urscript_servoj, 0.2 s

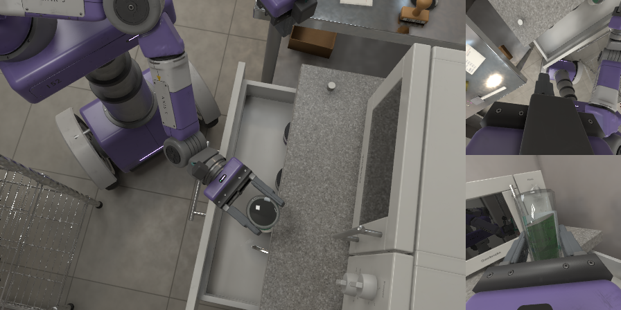R joints -59 107 -55 87 43 -65 -143, 630 95 231, 96 25 16, 27 -95 -14, 60. L joints 10 7 0 113 -23 59 3, 378 295 371, 0 0 -100, 0 -100 0, 0. Torso joints 279. Camera 675 -11 1040, -22 14 -97, 56 83 0
servoj([-1.0281, 1.8685, -0.9517, 1.5125, 0.7511, -1.1381, -2.4940]) # right
rq_move(93) # right
servoj([0.1664, 0.1308, 0.0014, 1.9646, -0.4066, 1.0268, 0.0449]) # left
rq_move(255) # left
set_torso([0.279])

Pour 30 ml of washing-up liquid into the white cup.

servoj([-1.0606, 1.8868, -0.9732, 1.5117, 0.7670, -1.1215, -2.5752]) # right
rq_move(119) # right
